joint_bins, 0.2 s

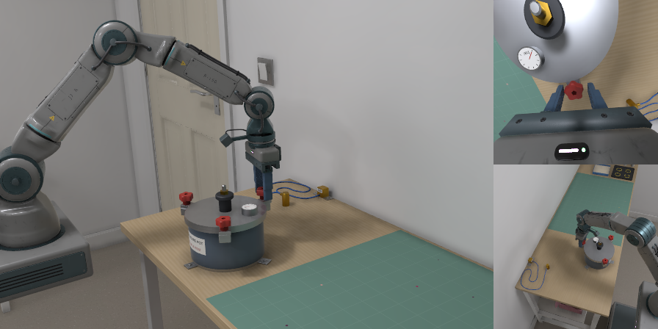R joints 15 38 -14 86 11 58 -22, 581 -241 137, 1 0 -100, 19 98 0, 45. Torso joints 487. Camera -119 -1379 645, 48 82 -31, 86 -51 -5

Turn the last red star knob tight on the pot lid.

142 127 149 127 113 128 50 105 128
